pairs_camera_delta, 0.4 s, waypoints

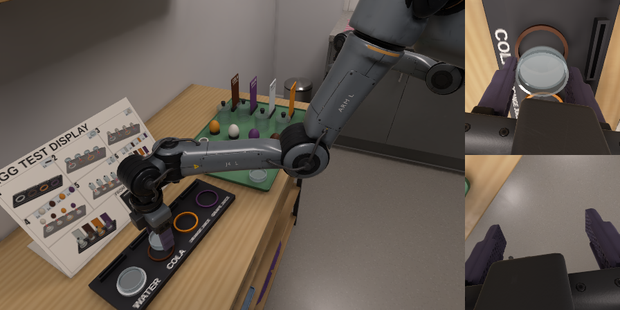R 428 -258 1226, 4 78 63, 89 -31 32, 94. L -180 202 737, 5 77 63, -71 -42 56, 57. Base. Camera 680, -4 -78 -63

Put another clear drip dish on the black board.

R: position x=+1 y=-1 z=+0 rotation rx=+0.0 ry=+0.0 rz=+0.0 | L: position x=-4 y=+17 z=+3 rotation rx=-0.5 ry=-0.2 rz=+0.5 grip=-6 | base forward=+0 left=+0 turn_left=+0.0
